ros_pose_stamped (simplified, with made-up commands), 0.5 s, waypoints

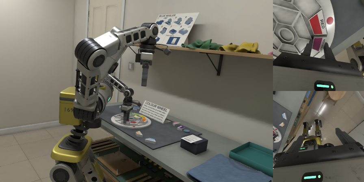R 283 -189 450, 0 0 -100, 0 -100 0, 110. L 191 421 50, -1 0 -100, -32 -95 0, 37. Base. Camera 268 -1121 598, -1 98 -20, 100 3 9
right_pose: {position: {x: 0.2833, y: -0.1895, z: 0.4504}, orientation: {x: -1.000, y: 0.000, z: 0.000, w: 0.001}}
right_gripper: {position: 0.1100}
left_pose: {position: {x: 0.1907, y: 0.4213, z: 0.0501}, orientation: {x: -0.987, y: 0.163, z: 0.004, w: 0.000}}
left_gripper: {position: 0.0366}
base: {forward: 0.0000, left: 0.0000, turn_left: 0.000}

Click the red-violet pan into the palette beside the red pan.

right_pose: {position: {x: 0.2832, y: -0.1896, z: 0.4503}, orientation: {x: -1.000, y: 0.000, z: 0.000, w: 0.001}}
left_pose: {position: {x: 0.1906, y: 0.4210, z: 0.0278}, orientation: {x: -0.987, y: 0.163, z: 0.003, w: 0.001}}
left_gripper: {position: 0.0267}
base: {forward: -0.0001, left: 0.0000, turn_left: 0.000}
